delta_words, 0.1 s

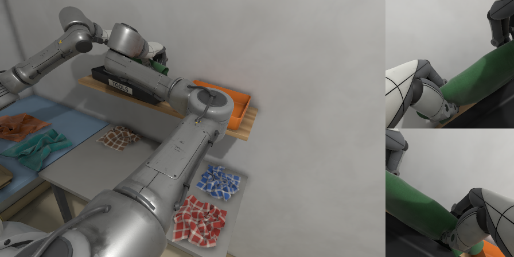R -107 309 825, 15 90 40, 45 -42 78, 0, tips 17 38 133, 25 58 135, 7 53 136, -12 55 130. L -238 310 903, 27 91 32, -53 42 -74, 0, tips 16 -38 135, 25 -53 135, 7 -50 135, -12 -52 131. Base. Camera 752, 7 57 82, 99 -13 0

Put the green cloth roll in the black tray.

R left 5 near 9 tipaway 0 close 1t501514496i498491497m499493496r500500500 L left 5 near 8 tipaway 0t502481494i497510496m499504497r500500500
